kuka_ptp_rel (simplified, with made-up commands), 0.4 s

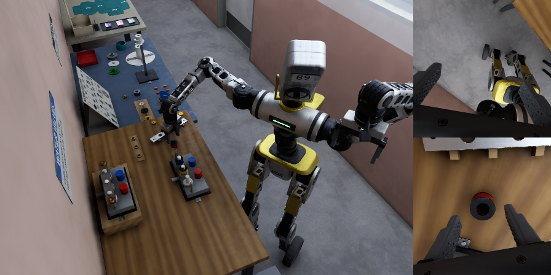R joints 88 115 -107 112 -97 72 -94, 211 -533 920, 0 0 -100, -100 -2 0, 62. L joints 9 144 26 92 -30 112 -156, 274 296 1380, 0 0 -100, 0 -100 0, 110. Torso joints 468. Base. Camera 1062 353 2097, -56 -44 -70, -59 80 -3

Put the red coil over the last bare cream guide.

R: PTP_REL {A1 -1.07, A2 -1.35, A3 -3.35, A4 -1.29, A5 -0.89, A6 -4.32, A7 0.40}
